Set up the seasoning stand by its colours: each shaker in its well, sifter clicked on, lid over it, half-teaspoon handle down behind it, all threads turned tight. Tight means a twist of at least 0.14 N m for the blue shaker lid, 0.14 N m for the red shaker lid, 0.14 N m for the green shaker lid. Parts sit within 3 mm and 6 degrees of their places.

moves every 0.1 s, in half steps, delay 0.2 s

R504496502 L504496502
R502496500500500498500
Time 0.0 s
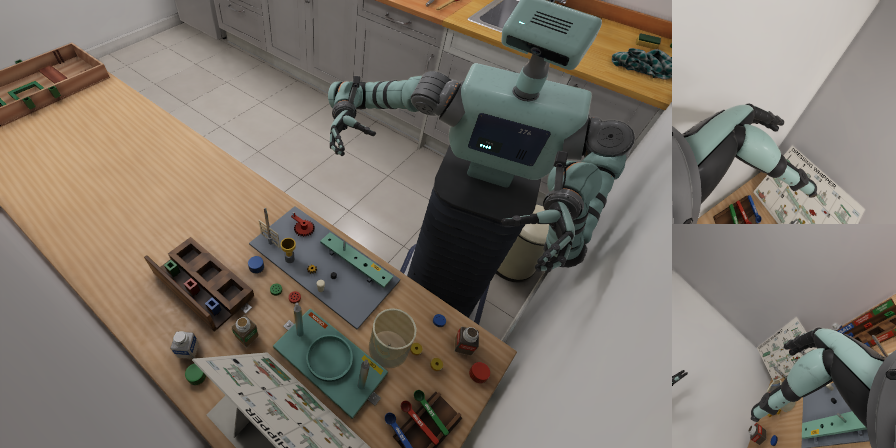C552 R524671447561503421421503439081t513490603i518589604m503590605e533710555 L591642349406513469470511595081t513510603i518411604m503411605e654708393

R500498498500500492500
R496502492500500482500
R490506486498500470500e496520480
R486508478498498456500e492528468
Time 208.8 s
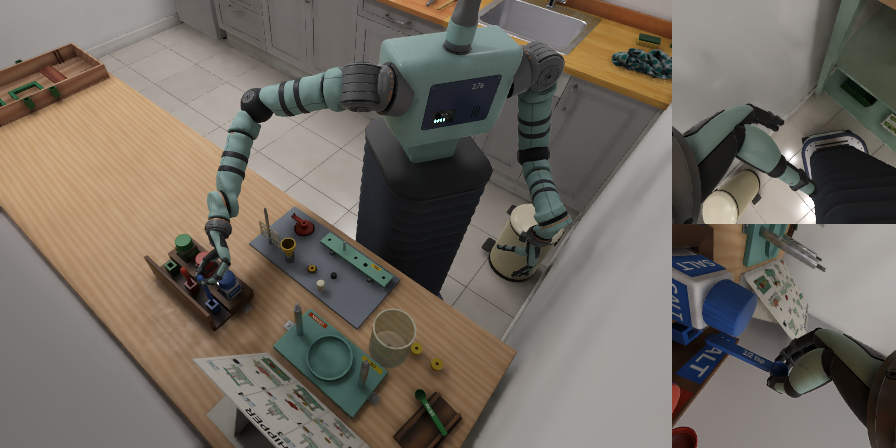C552 R432717373442531424575484436017t513524604i518554605m504553605e458671482 L641757417445577533447437557081t513510603i518411604m503410605e666716489

hold
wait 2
R506496498
hold
hold
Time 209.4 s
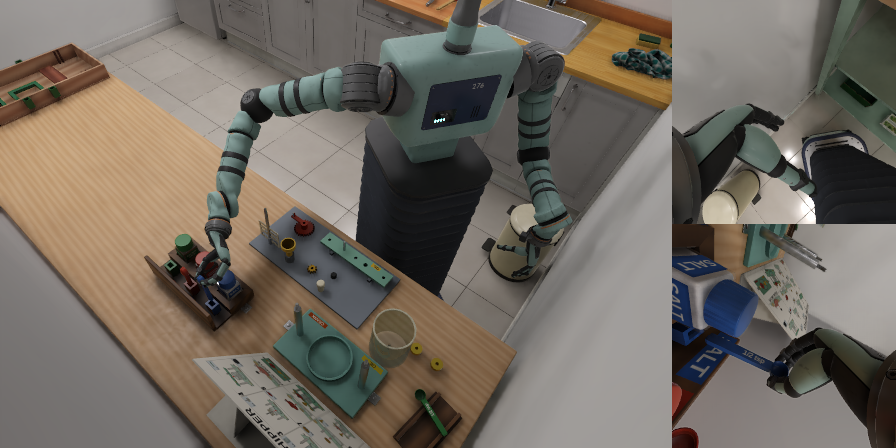C552 R432717373442531424575484436017t513524604i518554605m504553605e458671482 L641757417445577533447437557081t513510603i518411604m503410605e666716489

hold
Rt501511497i499493499
hold
hold
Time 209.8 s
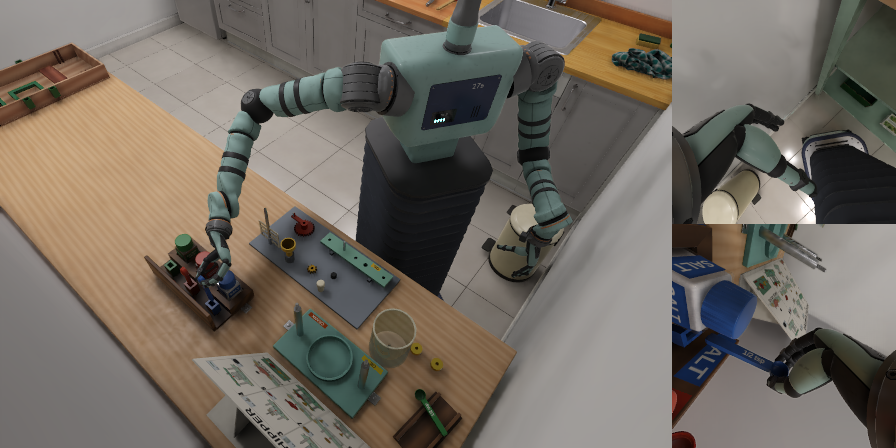C552 R432717373442531424575484436017t513524604i518554605m504553605e458671482 L641757417445577533447437557081t513510603i518411604m503410605e666716489

hold
hold
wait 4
R500508500
R498518500502498500500
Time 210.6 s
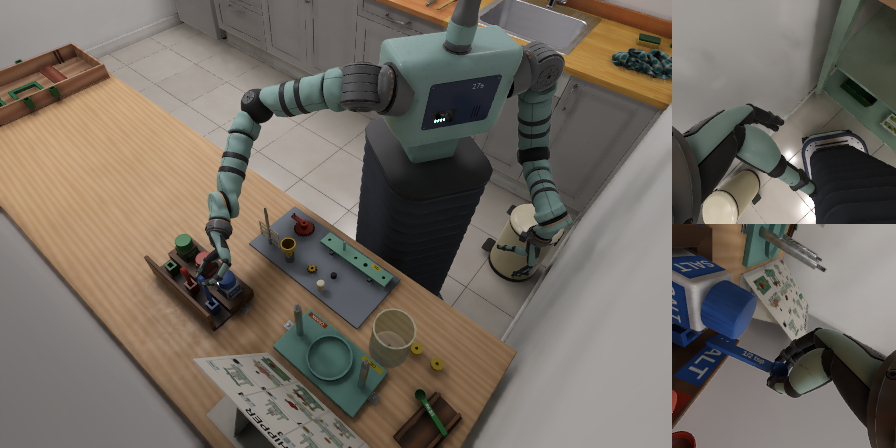C552 R432717373442531424575484436017t513524604i518555605m504553605e458671482 L641757417445577533447437557081t513510603i518411604m503410605e666716489

R500516500
R502510500
R502508500
R504508502
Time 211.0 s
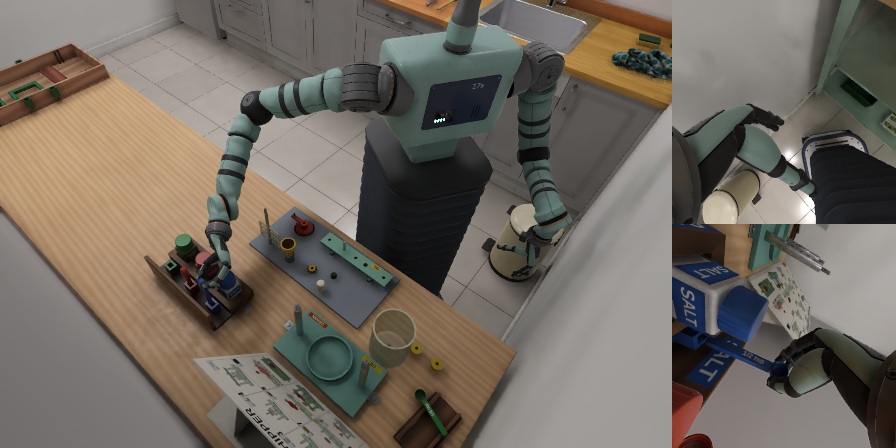C552 R432720373443532424576484437017t513524604i518555605m503553605e458672480 L641757417445577533447437557081t513510603i518411604m503410605e666716489

hold
R502498500
hold
hold
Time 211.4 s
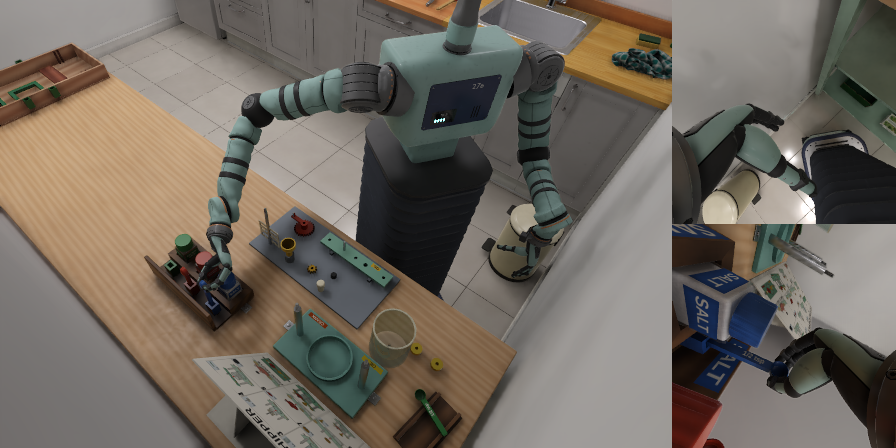C552 R432722373443532424576484437017t513524604i518555605m504553605e458673480 L641757417445577533447437557081t513510603i518411604m503410605e666716489

R502506500
R502516500
R502522500
R502524500
R502520500
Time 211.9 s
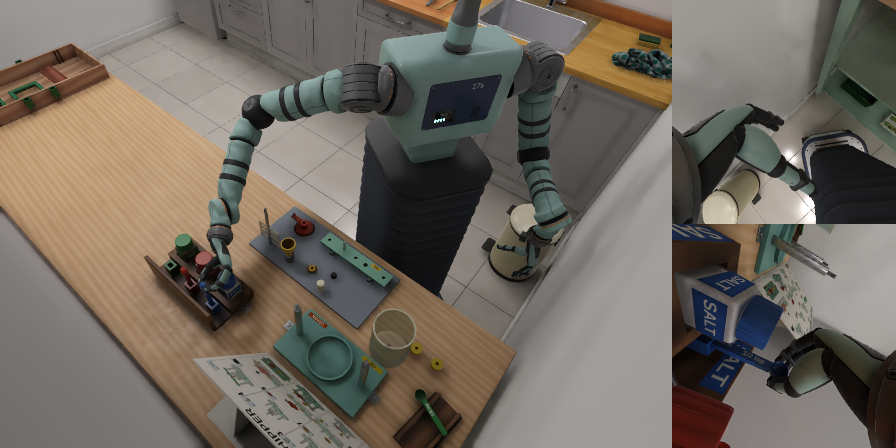C552 R432725373443532424576484436017t513524604i518555605m503553605e459674479 L641757417445577533447437557081t513510603i518411604m503410605e666716489

R502516502
R502510500
R502504500
hold
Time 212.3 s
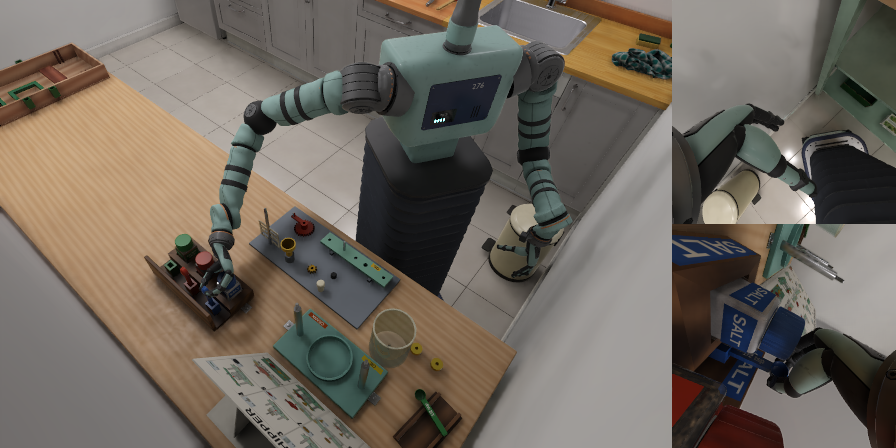C552 R432730373443532424576484437017t513524604i518555605m503553605e460678478 L641757417445577533447437557081t513510603i518411604m503410605e666716489

hold
hold
hold
Rt501508498i500495499m500497499
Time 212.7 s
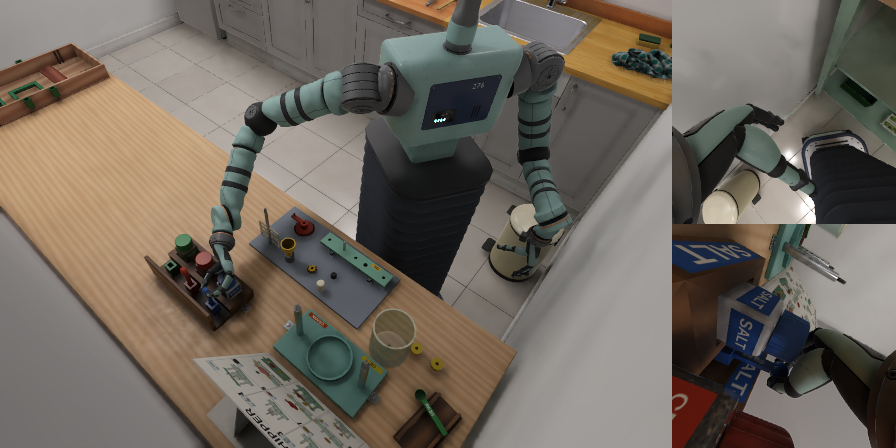C552 R432731373443532424576484437017t513524604i518554605m503553605e460678477 L641757417445577533447437557081t513510603i518411604m503410605e666716489

Rt500503500i500498500m500499500
Rt500499500i500501500m500501500
R502496500502500498500t500499500i500501500m500501500
Rt500498500i500502500m500502500
Rt500498500i500503500m500503500
R502490500t500494500i500506500m500506500
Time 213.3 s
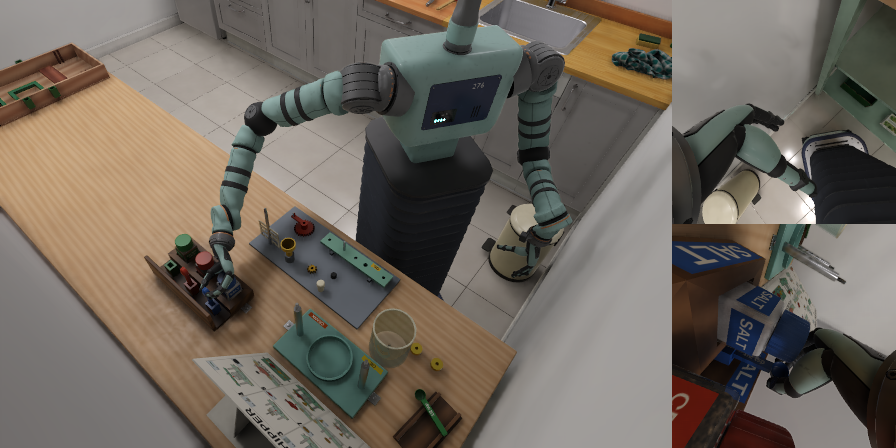C552 R432731373443533424576484436020t512523604i518556606m503555605e460678477 L641757417445577533447437557081t513510603i518411604m503410605e666716489

R502478500t500489500i500511500m500511500
R502464502t500489500i500510500m500511500
R504450500500500498500
R508434498504506496500
